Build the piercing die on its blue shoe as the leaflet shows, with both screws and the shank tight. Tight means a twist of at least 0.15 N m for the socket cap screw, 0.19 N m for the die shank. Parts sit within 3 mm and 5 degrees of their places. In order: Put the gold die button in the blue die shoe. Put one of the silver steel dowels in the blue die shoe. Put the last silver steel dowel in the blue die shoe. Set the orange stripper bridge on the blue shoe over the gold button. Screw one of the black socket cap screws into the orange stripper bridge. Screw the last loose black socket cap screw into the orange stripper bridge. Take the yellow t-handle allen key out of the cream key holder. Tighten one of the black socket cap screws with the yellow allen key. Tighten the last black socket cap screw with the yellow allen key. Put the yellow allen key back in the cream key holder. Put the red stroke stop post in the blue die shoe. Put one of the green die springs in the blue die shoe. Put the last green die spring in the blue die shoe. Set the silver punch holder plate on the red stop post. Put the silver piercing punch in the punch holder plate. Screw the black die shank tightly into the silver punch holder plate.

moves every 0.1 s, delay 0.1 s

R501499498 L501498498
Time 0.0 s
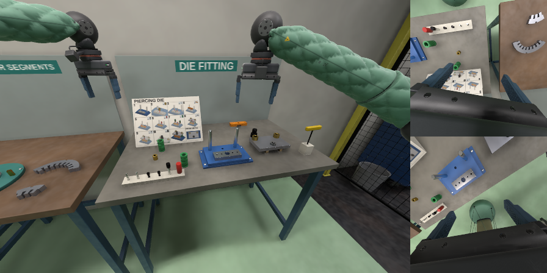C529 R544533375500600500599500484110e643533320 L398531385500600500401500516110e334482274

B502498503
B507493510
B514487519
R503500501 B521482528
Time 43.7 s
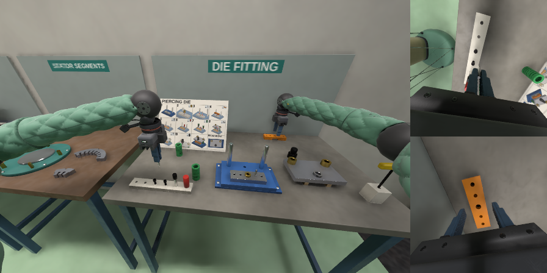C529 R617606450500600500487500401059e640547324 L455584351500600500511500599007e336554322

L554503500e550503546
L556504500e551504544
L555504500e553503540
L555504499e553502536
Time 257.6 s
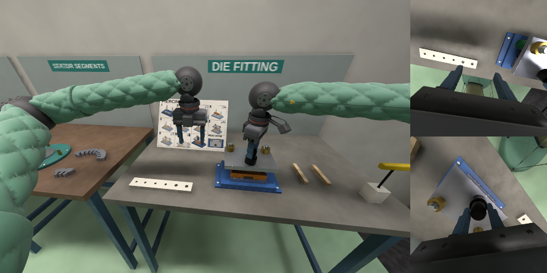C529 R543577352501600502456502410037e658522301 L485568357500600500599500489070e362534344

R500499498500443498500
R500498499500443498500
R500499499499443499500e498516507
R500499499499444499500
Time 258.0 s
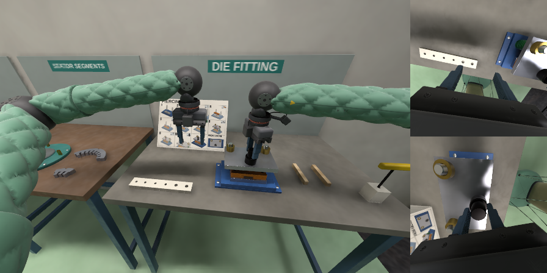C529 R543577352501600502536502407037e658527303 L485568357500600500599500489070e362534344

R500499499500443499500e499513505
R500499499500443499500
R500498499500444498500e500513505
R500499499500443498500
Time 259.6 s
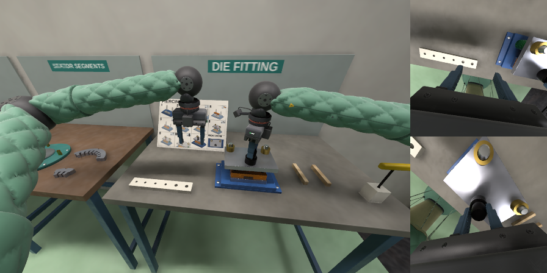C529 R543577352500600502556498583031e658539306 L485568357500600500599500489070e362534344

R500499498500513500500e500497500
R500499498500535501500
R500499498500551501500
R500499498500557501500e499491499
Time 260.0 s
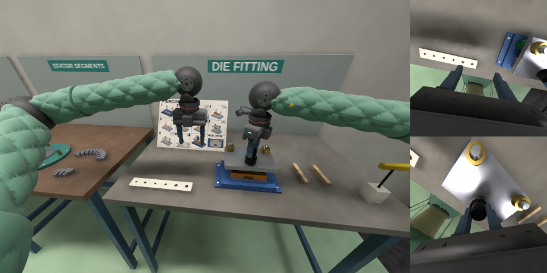C529 R543577352500600502572498569031e659537305 L485568357500600500599500489070e362534344

R500499498500557501500
R500499498500558501500
R500499498500557501500e498493500
R500499498500557501500
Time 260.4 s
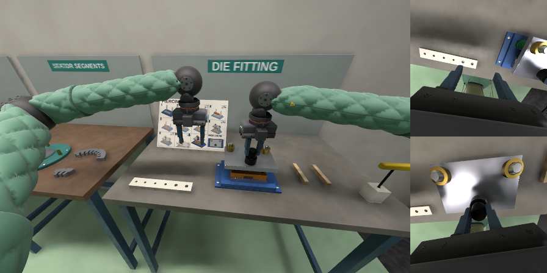C529 R543577352500600503600500493031e659533304 L485568357500600500599500489070e362534344

R499499498500556501500e498491500
R499499498500558501500
R499499498500556501500e496490501
R499499498499557501500
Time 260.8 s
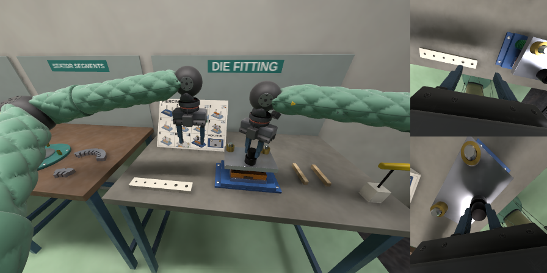C529 R543577352500600503562503421031e659529303 L485567357500600500599500489070e362534344

R499499498499556501500e496491501
R499499499499558501500
R499499499499557501500e496490501
R499499499499557501500
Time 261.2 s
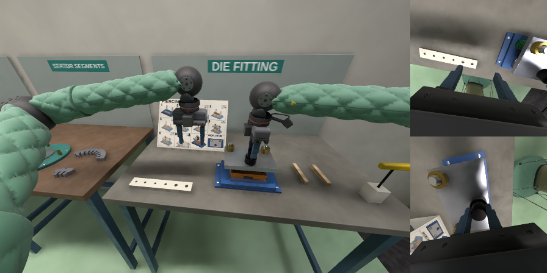C529 R543577352500600503483503401031e658524301 L485568357500600500599500489070e362534344

R499499499500558501500e496489500
R499499499500557501500
R499499499500557501500e496489500
R499499500500556501500
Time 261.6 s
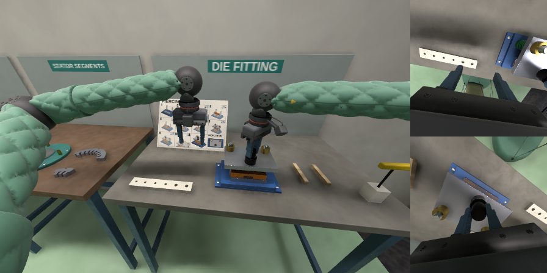C529 R543577352500600503416502447031e658518300 L485567358500600500599500489070e362534344

R499499500500557501500e496488500
R499499500500558502500
R500499500500558502500e495488499
R500499500500556501500
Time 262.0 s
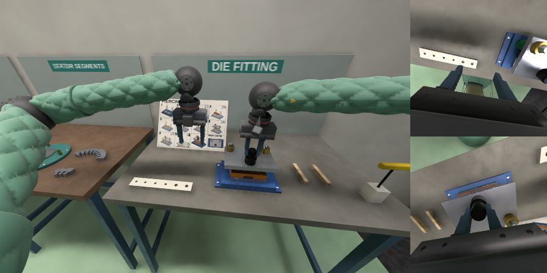C529 R543577352500600503407499537031e656511298 L485568358500600500599500489070e362534344

R500499500500556501500e494487500
R500499500500557501500
R500499499500557501500e494487499
R500499499500557501500
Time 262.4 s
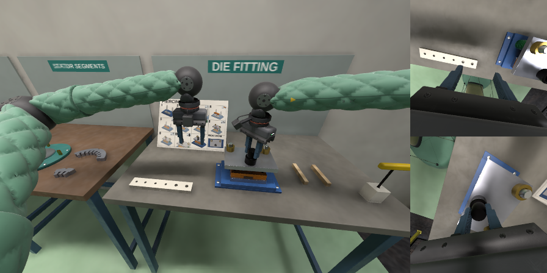C529 R543577352500600503454498589031e655507297 L485568358500600500599500489070e362534344

R500499499500545501500
R500499499500522500500
R500499499500506500500
hold
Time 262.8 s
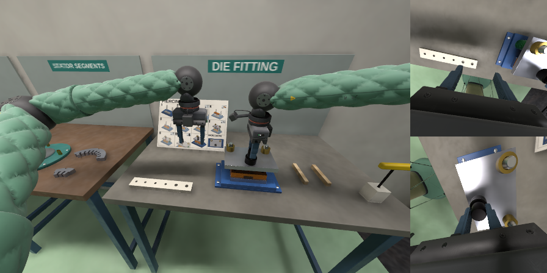C529 R543577352500600503514497599031e654502295 L485567358500600500599500489070e362534344

hold
R501499499500500500514
R500499499500500500506
Re497500504
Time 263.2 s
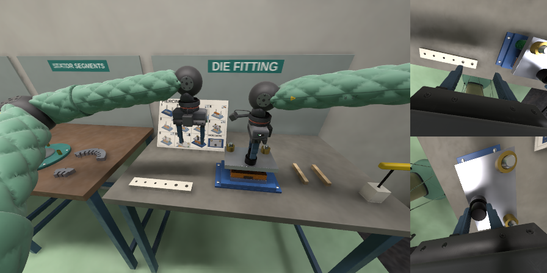C529 R543577352500600503514497599045e654502295 L485567358500600500599500489070e362534344

hold
R501498498500488500500
R501499498500466499500
R501499499500450499500e502517508
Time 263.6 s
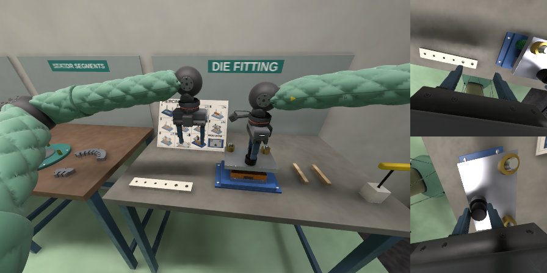C529 R543577352500600503501497600037e654502295 L485568357500600500599500489070e362534344

R500499499500446499500
R500499499500445498500
R500498499500444498500e501517509
R500498499500445499500
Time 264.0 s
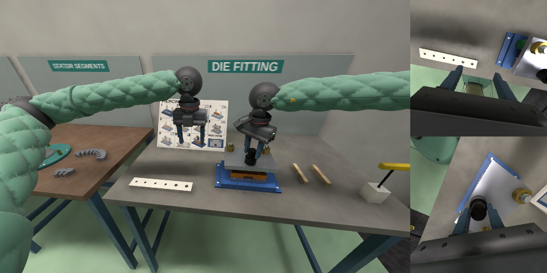C529 R543577352501600502422499563037e656510298 L485568357500600500599500489070e362534344

R500499499500446499500
R500499499500446498500e500516508
R500499499500444498500
R500498499500445499500e501514505
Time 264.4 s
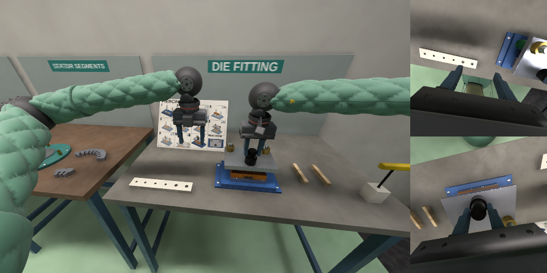C529 R543577352501600503400501498037e657514299 L485568357500600500599500489070e362534344

R500499498499445499500
R500499499500445499500
R500499499500445499500e499515507
R501499499500445498500
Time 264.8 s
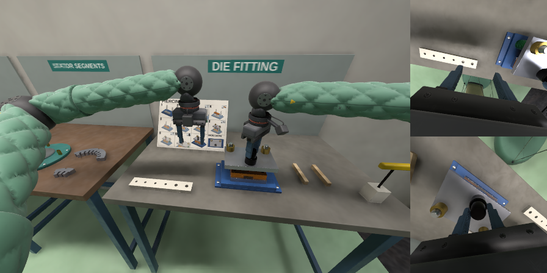C529 R543577352500600502440502420037e658521301 L485567357500600500599500489070e362534344

R500498499500444498500e500513506
R500499499499445499500
R500498499499444499500e500513505
R500499498500457499500
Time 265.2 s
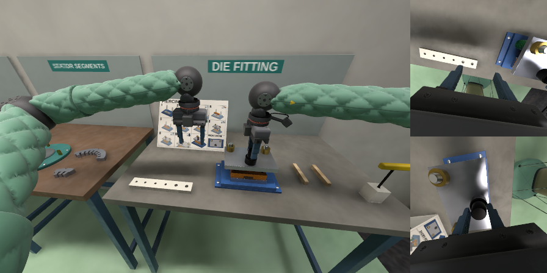C529 R543577352500600502507502400037e658525302 L485568357500600500599500489070e362534344

R500499498500478499500
R500499499500495500500
hold
R500499499500501500463
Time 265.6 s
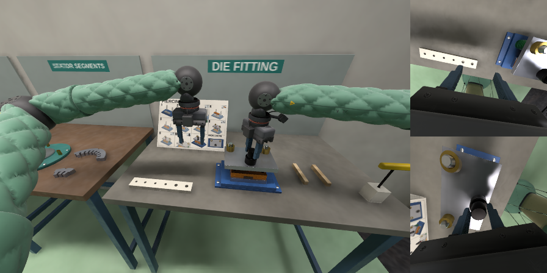C529 R543577352500600502536502407037e658527303 L485567357500600500599500489070e362534344

R500499499500500500500
hold
R500498499
hold
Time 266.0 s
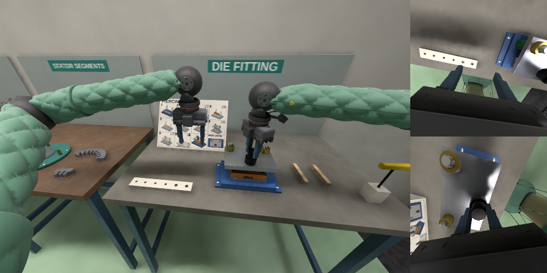C529 R543577352501600502536502407031e658527303 L485567357500600500599500489070e362534344

hold
R500498499500511500500
R500498499500531501500
R500498499500545501500e498493500
R500498499500550501500
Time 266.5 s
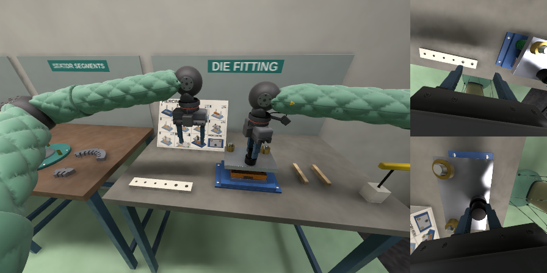C529 R543577352500600502507502400031e658526302 L485568357500600500599500489070e362534344

R500498499500550501500
R500498499500550501500e497491500
R500498499500550501500
R500498499500549501500
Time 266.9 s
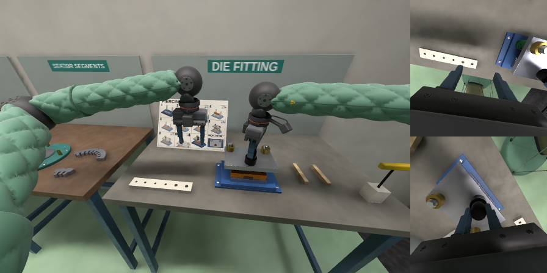C529 R543577352500600502432502427031e658520301 L485568357500600500599500489070e362534344

R500498499500550501500e496491500
R500498499500551501500
R500498498500550500500
R500498498500550500500e496489500
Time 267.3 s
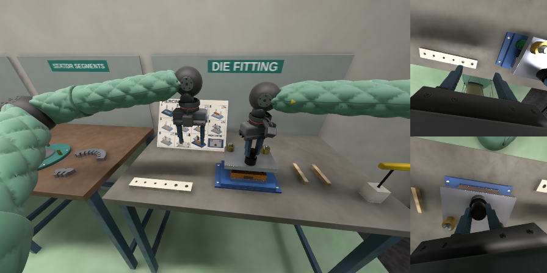C529 R543577352500600503400500490031e658516299 L485568357500600500599500489070e362534344

R500498498500551501500
R500499499500553501500e496488499
R500499499500552501500
R500499499500552501500
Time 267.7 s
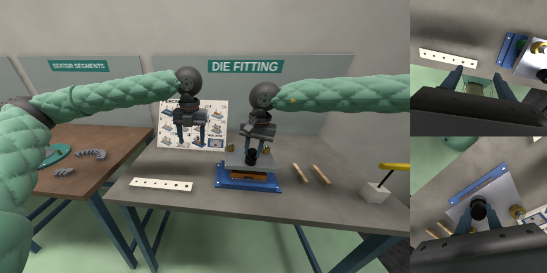C529 R543577352500600502420499560031e656510298 L485568357500600500599500489070e362534344

R500499499500540501500e494491501
R500499499500521500500
hold
hold
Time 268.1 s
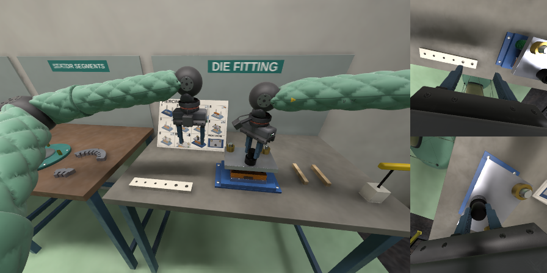C529 R543577352500600503446498584031e656507297 L485568358500600500599500489070e362534344

R500498499500501500514
R500498499500501500513
hold
hold
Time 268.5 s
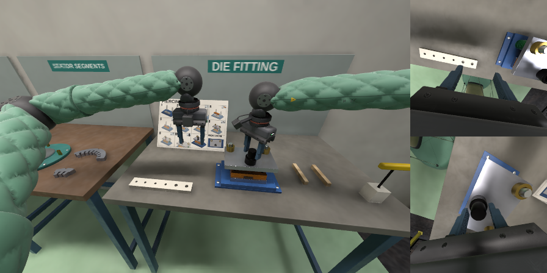C529 R543577352500600503446498584045e656507297 L485568357500600500599500489070e362534344

R500499499
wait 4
R500493499
R501485498500500500526
R505472495
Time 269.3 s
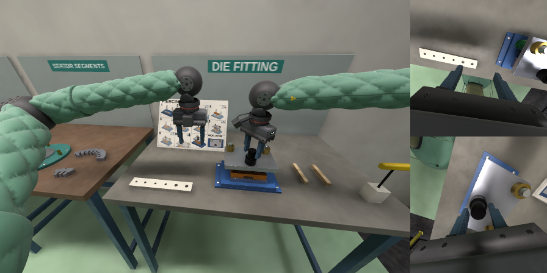C529 R543575352500600502447498585044e655506296 L485568357500600500599500489070e362534344

R510463491
R521461483499500500500
R531464475
R534467473499500500500e524500465
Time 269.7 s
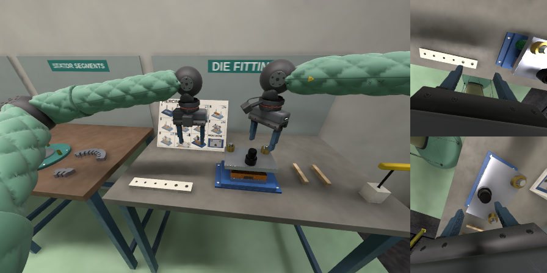C529 R549561347500600502447499585070e659503289 L485568357500600500599500489070e363534344

R532471474499500500500e521501467
R527476479e517504473
R520484484499500500500e512506482
R511495491e506505492
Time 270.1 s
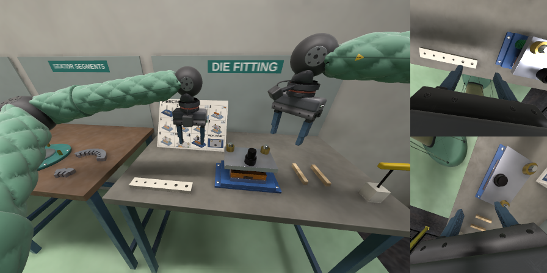C529 R562550337500600501447499585070e670504272 L485568358500600500599500489070e362534345

R503503496499500500500
R499504498
R499501499
hold
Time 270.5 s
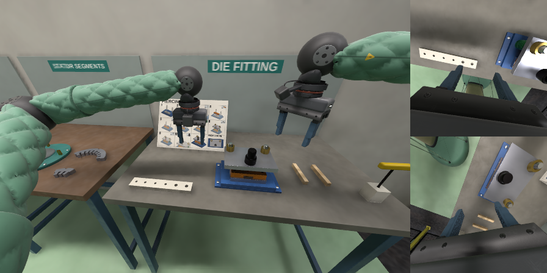C529 R563551336500600500447500585070e671505271 L485568358500600500599500489070e362534344

hold
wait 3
R498499499
hold
hold
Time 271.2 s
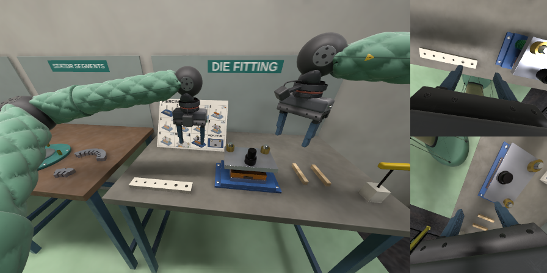C529 R563551336500600500447500585070e671505271 L485568358500600500599500489070e362534344

hold
hold
hold
hold
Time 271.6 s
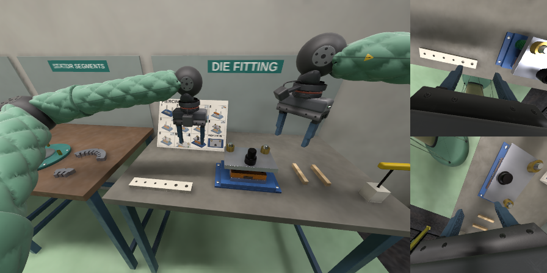C529 R563551336500600500447500585070e671505271 L485568358500600500599500489070e362534344

hold
hold
hold
hold
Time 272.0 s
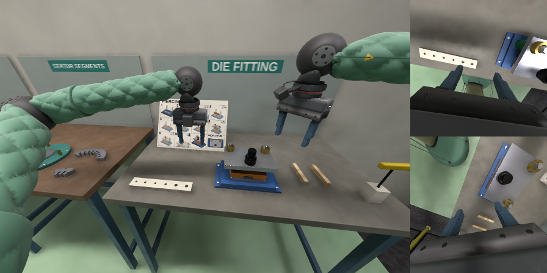C529 R563551336500600500447500585070e671505271 L485568358500600500599500489070e362534344

done
